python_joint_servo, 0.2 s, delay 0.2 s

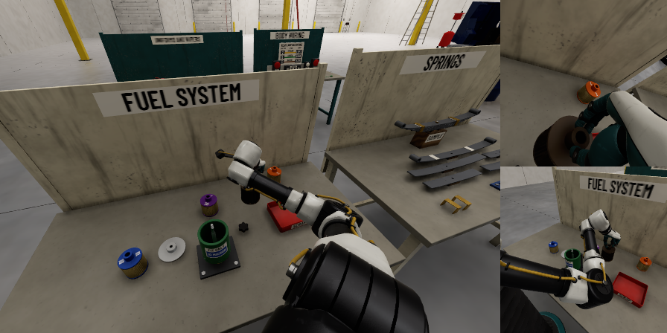R joints 5 54 101 20 -90 71, 417 -572 270, 0 0 -100, 41 -91 0, 23, tips 15 28 124, 24 66 126, 6 66 125, -10 43 56, -22 42 51. Torso joints 448. Base. Camera 44 -76 806, 48 -64 -60, -80 -60 0
arm.servo_j([0.085, 0.951, 1.759, 0.352, -1.563, 1.242])
arm.gripper.move(0.023)
arm.move_thumb(0.015, 0.028, 0.124)
arm.move_index(0.024, 0.066, 0.126)
arm.move_middle(0.006, 0.066, 0.125)
arm.move_ring(-0.010, 0.043, 0.056)
arm.move_little(-0.022, 0.042, 0.051)
torso.move(0.448)
base.move(0.000, 0.000, 0.000)

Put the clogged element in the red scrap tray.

arm.servo_j([-0.149, 1.117, 1.619, 0.455, -1.450, 1.621])
arm.gripper.move(0.008)
arm.move_thumb(0.017, 0.050, 0.117)
arm.move_index(0.022, 0.053, 0.122)
arm.move_middle(0.005, 0.055, 0.120)
arm.move_ring(-0.011, 0.043, 0.056)
arm.move_little(-0.021, 0.042, 0.051)
